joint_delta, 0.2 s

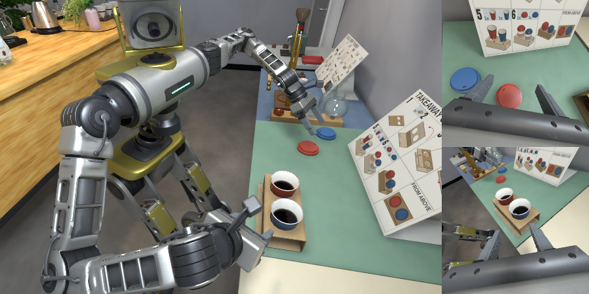R joints 23 41 -8 111 -86 87 -46, 416 -164 166, 12 80 -59, 99 -15 0, 58. L joints 91 97 -108 126 -130 38 43, 430 378 117, 70 -7 -71, -10 -100 1, 88. Torso joints 350. Base. Camera 504 -451 612, -40 67 -62, 86 51 0

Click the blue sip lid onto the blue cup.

L535515441440472485533500 B500500500
